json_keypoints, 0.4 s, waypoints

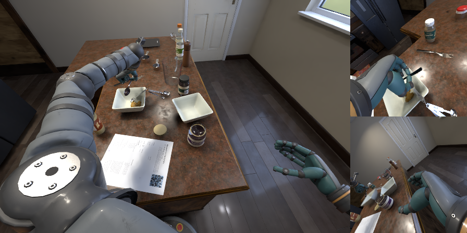R 471 -101 1047, -15 95 -26, 99 15 0, 83, tips 15 -2 124, 21 96 125, 4 96 125, -12 97 122, -28 97 106. L 461 594 1038, 26 7 -96, 41 -91 5, 0, tips 18 -37 106, 19 -53 108, 6 -44 68, -10 -41 61, -22 -40 55. Camera 117 49 1470, 51 39 -76, 61 -80 0
{"right": {"points": [488.6, -215.3, 1077.9, 419.9, -108.6, 1046.8, 521.9, -92.8, 1047.0], "thumb": [15.1, -2.2, 124.3], "index": [20.7, 96.1, 125.0], "middle": [4.1, 96.1, 125.1], "ring": [-12.4, 96.9, 122.0], "little": [-28.1, 97.4, 106.0]}, "left": {"points": [430.0, 586.0, 1153.9, 465.1, 584.7, 1038.7, 457.0, 603.0, 1037.8], "thumb": [17.9, -36.8, 106.4], "index": [19.5, -52.9, 108.0], "middle": [5.9, -43.8, 68.4], "ring": [-9.7, -40.9, 60.7], "little": [-21.7, -40.1, 55.2]}}

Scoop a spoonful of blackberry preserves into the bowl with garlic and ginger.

{"right": {"points": [488.6, -215.4, 1077.9, 420.1, -108.7, 1046.8, 521.8, -92.9, 1047.0], "thumb": [15.3, -2.2, 124.3], "index": [20.7, 96.2, 124.9], "middle": [4.0, 95.6, 125.4], "ring": [-12.4, 97.5, 122.0], "little": [-28.2, 97.5, 106.3]}, "left": {"points": [407.2, 575.9, 1153.0, 460.1, 594.7, 1046.5, 449.4, 611.8, 1046.1], "thumb": [18.1, -40.8, 104.4], "index": [19.3, -49.7, 106.7], "middle": [6.3, -43.8, 68.1], "ring": [-9.8, -41.0, 60.5], "little": [-21.1, -40.1, 54.7]}}
